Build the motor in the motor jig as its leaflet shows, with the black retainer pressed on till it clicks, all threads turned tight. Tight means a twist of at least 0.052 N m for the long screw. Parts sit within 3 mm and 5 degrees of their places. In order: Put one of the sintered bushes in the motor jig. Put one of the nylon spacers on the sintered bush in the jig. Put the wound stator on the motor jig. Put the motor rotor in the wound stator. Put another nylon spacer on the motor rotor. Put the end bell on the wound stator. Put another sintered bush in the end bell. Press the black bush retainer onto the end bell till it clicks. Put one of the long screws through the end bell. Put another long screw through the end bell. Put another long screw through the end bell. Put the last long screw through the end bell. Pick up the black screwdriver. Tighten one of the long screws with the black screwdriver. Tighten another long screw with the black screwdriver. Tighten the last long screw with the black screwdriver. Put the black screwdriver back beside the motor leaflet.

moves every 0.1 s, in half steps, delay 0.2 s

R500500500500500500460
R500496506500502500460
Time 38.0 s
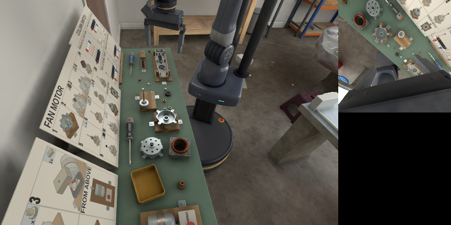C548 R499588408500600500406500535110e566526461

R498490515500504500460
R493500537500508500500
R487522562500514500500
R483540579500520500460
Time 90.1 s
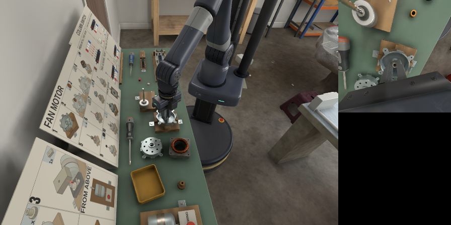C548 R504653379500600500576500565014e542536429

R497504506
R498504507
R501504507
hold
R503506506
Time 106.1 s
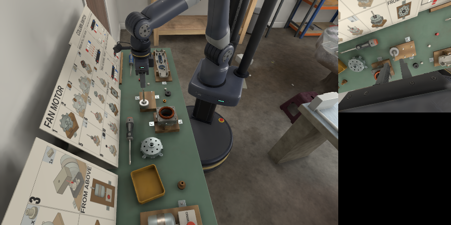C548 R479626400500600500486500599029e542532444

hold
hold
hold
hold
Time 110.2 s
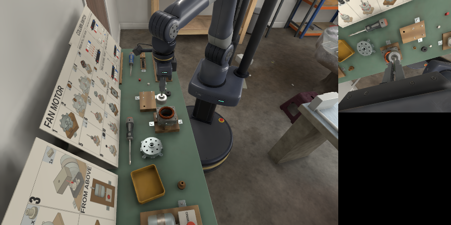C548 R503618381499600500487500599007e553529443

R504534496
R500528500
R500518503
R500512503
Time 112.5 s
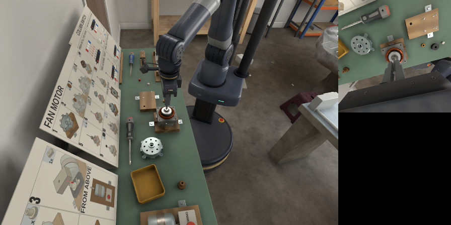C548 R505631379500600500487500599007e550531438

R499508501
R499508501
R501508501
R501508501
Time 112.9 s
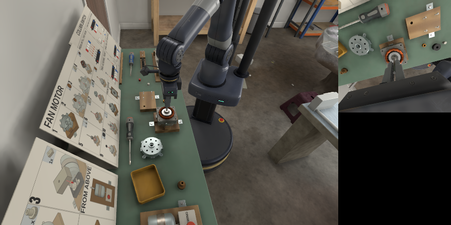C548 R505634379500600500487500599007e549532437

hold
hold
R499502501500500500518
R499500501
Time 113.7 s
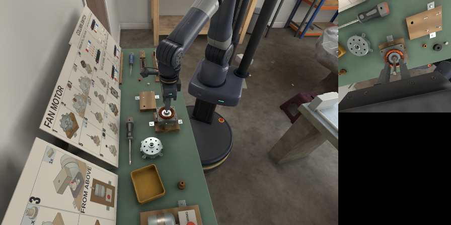C548 R505635379500600500487500599025e549532437

R500446500
R500434503
R500440503
R501458501
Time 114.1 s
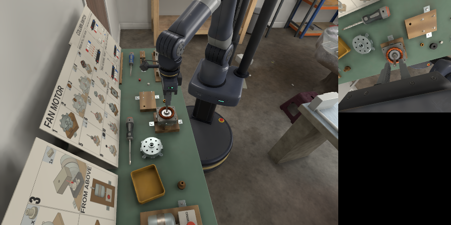C548 R505626379500600500487500599025e551531440

R500478500
hold
hold
hold
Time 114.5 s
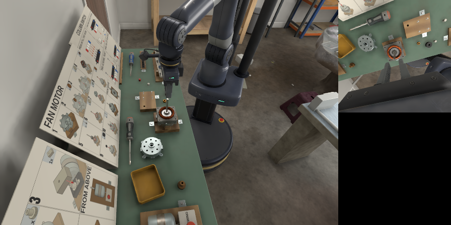C548 R505618379500600500487500599025e553529443

hold
B504503500
B510508500
B518513500
B525518500
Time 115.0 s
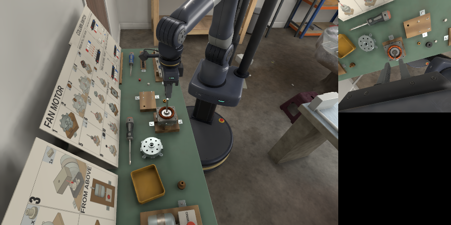C548 R505618377500600500487500599025e554529440

B532523500
B537527499
B542531499
B547535500
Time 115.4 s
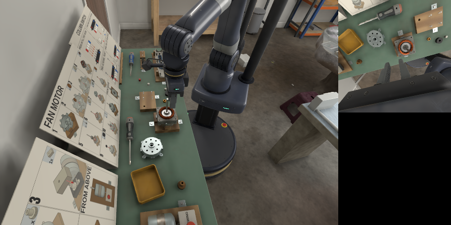C548 R510618361500600500487500599025e558529424

B550537500
B553539499
B555540499
B555540500
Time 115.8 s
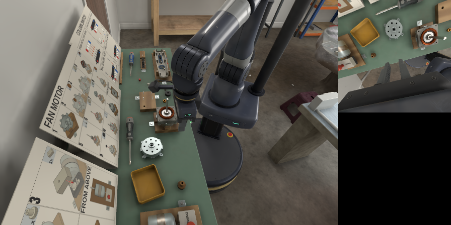C548 R516618339500600500487500599025e564529405

B555540500
B554539499
B551537499
B547534500
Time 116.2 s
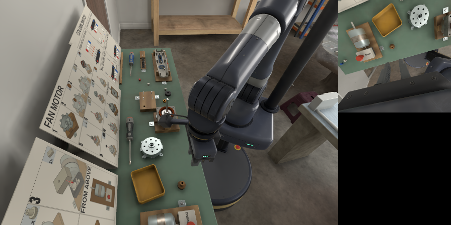C548 R525618306500600500487500599025e574529369

B542531500
B537528499
B532524499
B525518500
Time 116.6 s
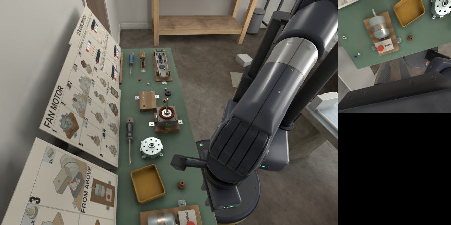C548 R531618283500600500488500599025e580529347

B517512500
B510507500
hold
hold
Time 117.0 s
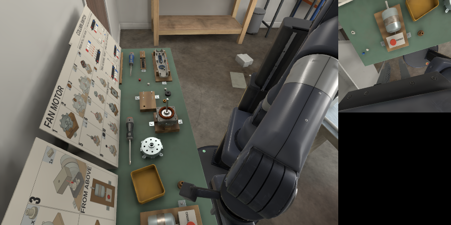C548 R534618274500600500488500599025e582529338

hold
hold
R496494493500500500505
R488492484
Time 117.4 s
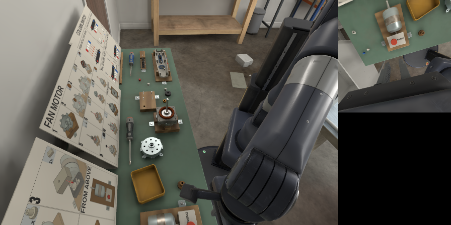C548 R534618274500600500488500599025e583529337

R476512465
R464536446
R457550433
R454554430
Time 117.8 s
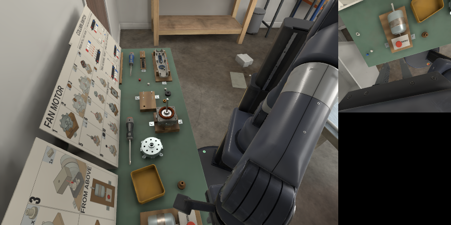C548 R530620268500600500488500599030e580531333

R453556429
R453556426
R453554426
R453554429
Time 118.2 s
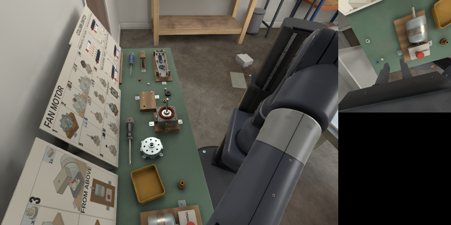C548 R518634250500600501488499599030e565543313

R453556429
R453556429
R460554439
R469550455
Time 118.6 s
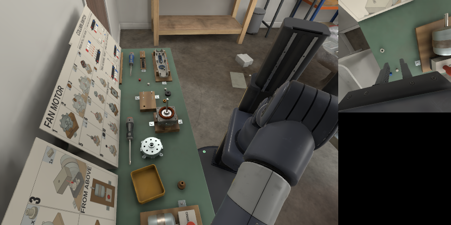C548 R508646234500600501488499599030e555560299

R482540475
R493526493
R500514500
R501508501
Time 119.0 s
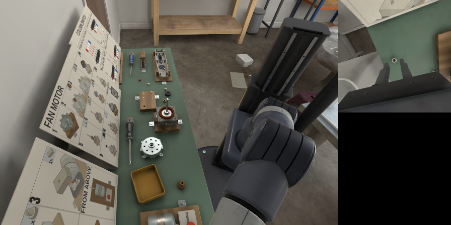C548 R504655227500600501488500599030e552570293

hold
hold
hold
hold
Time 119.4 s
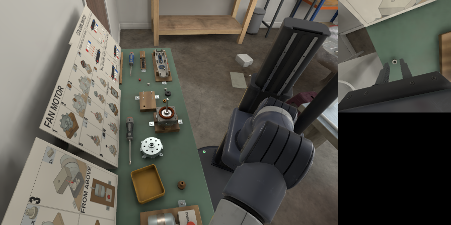C548 R504657227500600500488500599030e551571292

hold
R501506501
R501516501
R501520501
R501516501
R501508501
R501502501
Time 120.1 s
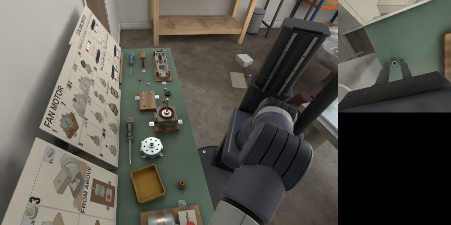C548 R504660227500600500488500599030e551572292

hold
R501498501500500500470
hold
hold
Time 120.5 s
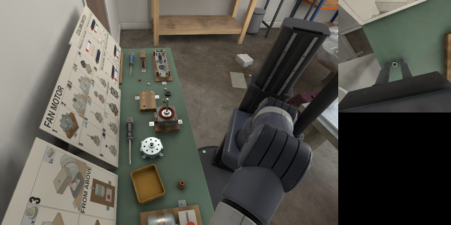C548 R504662227500600500488500599030e551572292

hold
hold
hold
hold
